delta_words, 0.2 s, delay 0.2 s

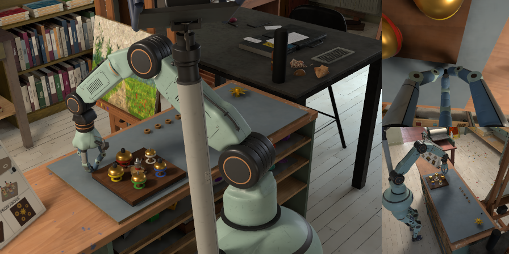R -370 937 1412, -1 100 1, -93 0 -37, 10, tips 0 -12 146, 12 7 146, -12 7 147. Base. Camera 1877, -2 49 87, 100 3 0

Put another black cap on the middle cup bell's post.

R right 39 up 54 near 24 close 10t500504498i495498497m506496497
